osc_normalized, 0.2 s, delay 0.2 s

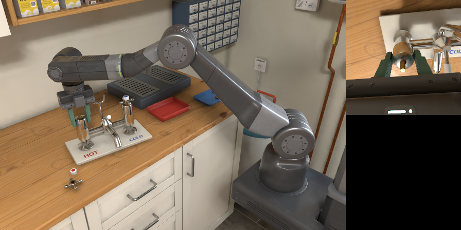R 639 397 126, 0 0 -100, -19 -98 0, 42. Camera -264 785 708, 63 -58 -52, -68 -73 -2

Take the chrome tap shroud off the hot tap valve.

[0.000, 0.001, 0.156, 0.000, 0.000, 0.000, 0.42]
